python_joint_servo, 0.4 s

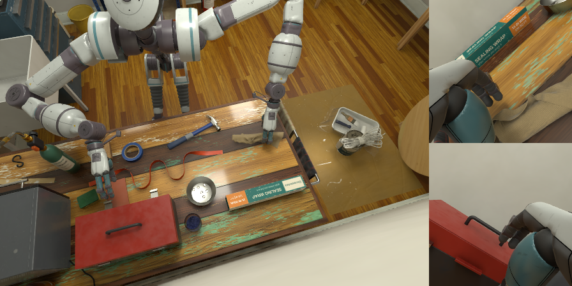R joints 82 62 -60 131 10 -58 68, 731 -184 213, 56 10 -82, 81 15 57, 90, tips 21 2 153, 30 113 155, 5 113 155. L joints 50 118 -64 127 17 -9 82, 440 564 63, 3 0 -100, -100 8 -3, 83, tips 21 -6 153, 30 -110 154, 6 -110 154. Torso joints 387. Base. Camera 1040 237 1192, -44 4 -90, 7 100 0
right.servo_j([1.423, 1.087, -1.039, 2.286, 0.181, -1.005, 1.195])
right.gripper.move(0.090)
right.move_thumb(0.021, 0.002, 0.153)
right.move_index(0.030, 0.113, 0.155)
right.move_middle(0.005, 0.113, 0.155)
left.servo_j([0.864, 2.053, -1.120, 2.219, 0.289, -0.152, 1.426])
left.gripper.move(0.083)
left.move_thumb(0.021, -0.006, 0.153)
left.move_index(0.030, -0.110, 0.154)
left.move_middle(0.006, -0.110, 0.154)
torso.move(0.387)
base.move(0.000, 0.000, 0.000)

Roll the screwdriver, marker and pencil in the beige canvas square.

right.move_thumb(0.021, 0.002, 0.154)
left.servo_j([0.906, 1.990, -1.179, 2.196, 0.253, -0.183, 1.415])
